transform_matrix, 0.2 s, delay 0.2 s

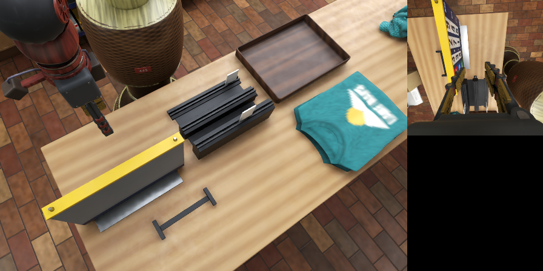R 544 -86 1117, 1 -1 -100, -93 -36 -1, 52. Camera 830 49 1627, -37 13 -92, 21 98 6
matrix: 0.355 -0.935 0.015 0.544 -0.935 -0.355 -0.006 -0.086 0.010 -0.012 -1.000 1.117; gripper: 0.052

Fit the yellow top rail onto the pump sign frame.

matrix: 0.356 -0.935 0.003 0.498 -0.935 -0.356 -0.004 -0.079 0.005 -0.002 -1.000 1.118
